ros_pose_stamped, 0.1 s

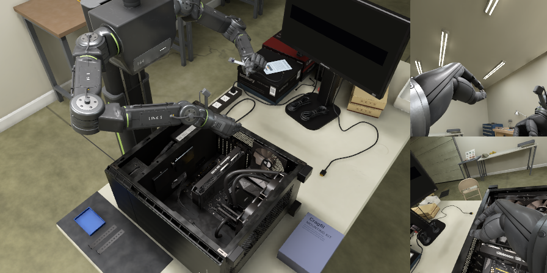R 550 -22 310, -8 81 -59, 99 1 -12, 5, tips 13 27 105, 13 52 106, 5 37 62, -8 34 55, -18 33 50. L 502 112 426, 42 -91 0, -35 -16 -92, 0, tips 12 -30 104, 13 -47 106, 5 -37 59, -8 -34 53, -18 -33 48. Base. Camera 1058 -730 1169, -46 50 -73, 75 66 -2
right_pose: {position: {x: 0.5502, y: -0.0217, z: 0.3101}, orientation: {x: -0.645, y: -0.613, z: -0.278, w: 0.360}}
right_gripper: {position: 0.0052}
right_thumb: {thumb_x: 0.0125, thumb_y: 0.0266, thumb_z: 0.1051}
right_index: {index_x: 0.0131, index_y: 0.0520, index_z: 0.1056}
right_middle: {middle_x: 0.0054, middle_y: 0.0368, middle_z: 0.0620}
right_ring: {ring_x: -0.0083, ring_y: 0.0337, ring_z: 0.0553}
right_little: {little_x: -0.0183, little_y: 0.0327, little_z: 0.0498}
left_pose: {position: {x: 0.5017, y: 0.1115, z: 0.4257}, orientation: {x: -0.285, y: 0.648, z: -0.706, w: 0.015}}
left_gripper: {position: 0.0000}
left_thumb: {thumb_x: 0.0125, thumb_y: -0.0298, thumb_z: 0.1044}
left_index: {index_x: 0.0134, index_y: -0.0474, index_z: 0.1058}
left_middle: {middle_x: 0.0052, middle_y: -0.0368, middle_z: 0.0592}
left_ring: {ring_x: -0.0083, ring_y: -0.0342, ring_z: 0.0531}
left_little: {little_x: -0.0180, little_y: -0.0332, little_z: 0.0479}
base: {forward: 0.0000, left: 0.0000, turn_left: 0.000}

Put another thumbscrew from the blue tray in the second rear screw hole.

right_pose: {position: {x: 0.5467, y: -0.0027, z: 0.3239}, orientation: {x: -0.617, y: -0.567, z: -0.319, w: 0.443}}
right_gripper: {position: 0.0055}
right_index: {index_x: 0.0131, index_y: 0.0521, index_z: 0.1056}
right_middle: {middle_x: 0.0054, middle_y: 0.0368, middle_z: 0.0621}
right_ring: {ring_x: -0.0083, ring_y: 0.0336, ring_z: 0.0553}
right_little: {little_x: -0.0181, little_y: 0.0327, little_z: 0.0498}
left_pose: {position: {x: 0.5180, y: 0.0756, z: 0.4270}, orientation: {x: -0.284, y: 0.648, z: -0.706, w: 0.015}}
left_thumb: {thumb_x: 0.0129, thumb_y: -0.0326, thumb_z: 0.1035}
left_index: {index_x: 0.0142, index_y: -0.0444, index_z: 0.1042}
left_middle: {middle_x: 0.0051, middle_y: -0.0368, middle_z: 0.0596}
left_ring: {ring_x: -0.0084, ring_y: -0.0342, ring_z: 0.0535}
left_little: {little_x: -0.0177, little_y: -0.0331, little_z: 0.0480}
base: {forward: 0.0000, left: 0.0001, turn_left: 0.000}
